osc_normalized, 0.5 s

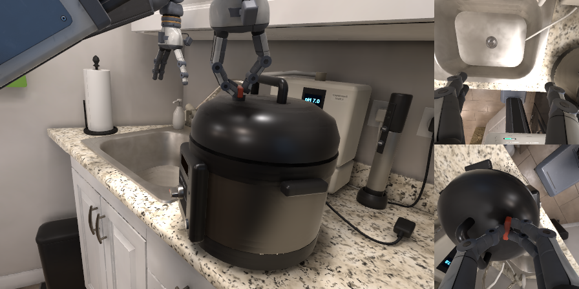R 543 -243 1246, 22 5 -97, -80 58 -15, 3, tips 0 -10 145, 12 13 146, -12 8 145. L 684 170 1219, 0 0 -100, 0 -100 0, 126, tips 0 75 145, 12 -74 147, -12 -74 147. Camera 187 -543 1286, 68 66 -31, 71 -70 7

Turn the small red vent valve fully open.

[-0.015, -0.025, 0.078, 0.013, -0.032, -0.022, 0.91, 0.000, -0.231, 0.160, 0.000, 0.218, 0.120, 0.000, 0.165, 0.083, -0.038, -0.212, -0.041, -0.032, -0.172, -0.285, -0.67, 0.000, -0.089, 0.003, 0.000, 0.099, 0.003, 0.000, 0.099, 0.003]
